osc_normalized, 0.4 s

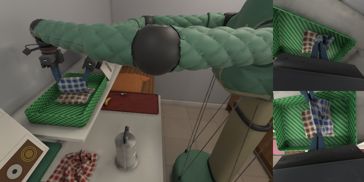R 884 250 492, 44 7 -89, 15 -99 0, 2. L 1009 271 495, -1 0 -100, 16 -99 0, 6. Base. Camera 574 843 827, 9 -84 -54, -99 -12 2

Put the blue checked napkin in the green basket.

[-0.011, 0.086, -0.065, 0.006, -0.008, 0.012, 1.00, -0.016, 0.081, -0.063, 0.000, 0.000, 0.000, 0.93, 0.000, 0.000, 0.000]
